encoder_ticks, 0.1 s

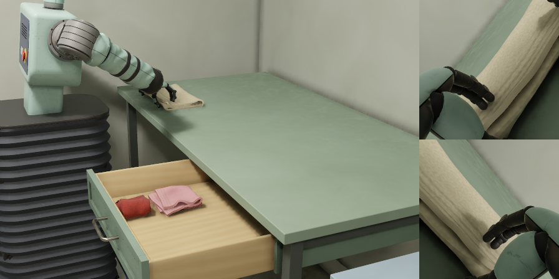R joints 68 -2 -78 78 34 -102 122, 468 168 821, 30 3 -95, 95 10 30, 47, tips 13 10 104, 18 68 105, 4 70 105. L joints 6 75 -23 112 44 -25 40, 466 361 821, 28 -9 -96, -91 29 -29, 50, tips 12 -8 104, 17 -71 105, 3 -70 105. Torso joints 235. Base. Camera -248 -1935 1445, 37 87 -33, 92 -40 0
2822,2027,1164,2930,2432,890,3435,47,13,10,104,18,68,105,4,70,105,2114,2903,1782,3319,2554,1759,2498,50,12,-8,104,17,-71,105,3,-70,105,235,0,0,2048

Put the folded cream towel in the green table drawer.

2843,2029,1143,2923,2451,899,3453,38,13,14,104,18,63,105,4,65,105,2118,2896,1778,3312,2551,1762,2494,42,13,-13,104,18,-67,105,3,-65,105,235,0,0,2048
